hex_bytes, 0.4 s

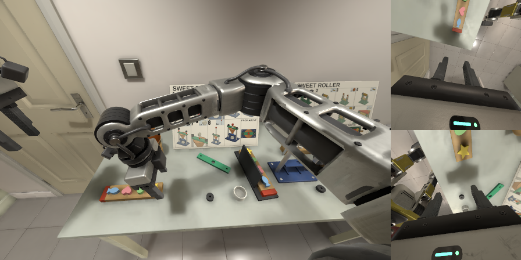R -99 356 191, 21 98 2, -6 -1 100, 70. L -385 200 209, 0 100 0, 7 0 -100, 36. Base. Camera 507, 0 65 76, 100 0 0

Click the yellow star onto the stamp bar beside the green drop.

7F07F87F38008008005E3800800800800800800AB7800800800
